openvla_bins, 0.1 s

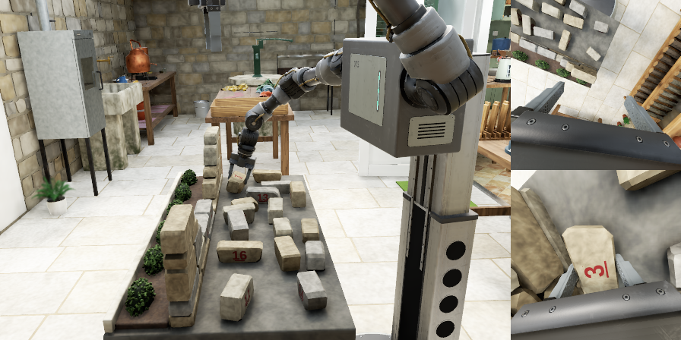R -79 41 1914, -25 90 36, 96 29 -6, 67. L -88 -262 885, 3 95 32, 19 31 -93, 110. Base. Camera 702, -3 -95 -32

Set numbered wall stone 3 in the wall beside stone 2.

129 127 128 130 114 139 126 128 128 128 128 128 128 255 128 128 128
